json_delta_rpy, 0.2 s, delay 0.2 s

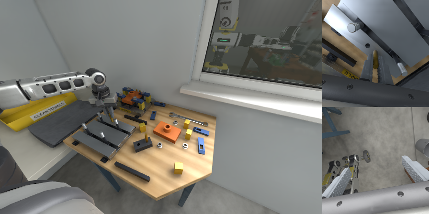R 269 -419 206, 0 0 -100, -7 -100 0, 110. L 380 455 77, 0 0 -100, -51 86 0, 11. Base. Camera 118 37 456, 71 34 -61, 43 -90 0

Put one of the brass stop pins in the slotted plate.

{"left": {"position": {"x": -0.2, "y": 0.0, "z": -0.8}, "grip": 0.00}}
